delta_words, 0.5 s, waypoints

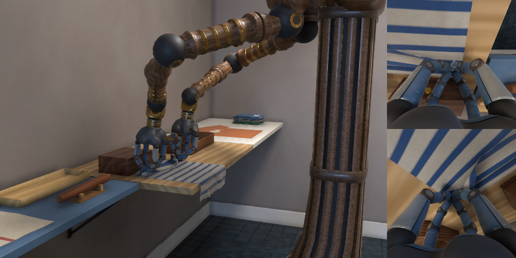R -50 461 2118, -14 99 5, -92 -14 37, 11, tips 0 -15 177, 16 -2 178, 1 15 177, -13 0 177. L -181 461 1865, -13 99 6, 40 11 -91, 11, tips 0 17 177, 15 -1 176, 1 -13 175, -13 0 175. Base. Camera 494, 0 16 99, 100 -1 0

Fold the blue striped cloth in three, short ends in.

R right 1 up 3 open 30t500485501i515502501m499515502r483500502 L right 1 up 4 near 1 tipaway 0 open 30t500513502i515500503m499483504r483500504 B500500500
